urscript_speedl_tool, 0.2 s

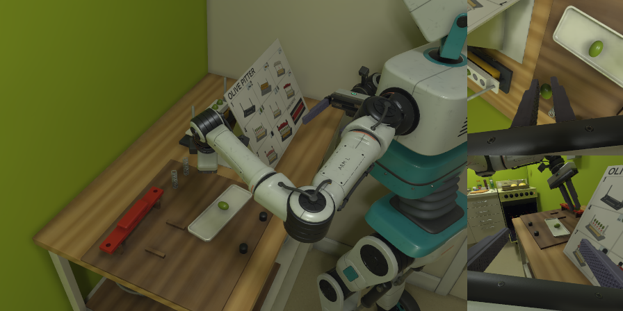R 284 728 1014, -71 16 -68, -65 21 73, 128. L -57 768 874, -4 87 49, 4 49 -87, 21. Base. Camera 885, 1 64 77, 100 -2 0

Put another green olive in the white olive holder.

speedl(in_tool([0.000, 0.000, 0.000, 0.00, 0.00, 0.00]), a=5) # right
rq_move(0) # right
speedl(in_tool([-0.006, -0.193, 0.030, 0.34, 0.40, -0.76]), a=5) # left
rq_move(217) # left
set_base([0.000, 0.000, 0.00])
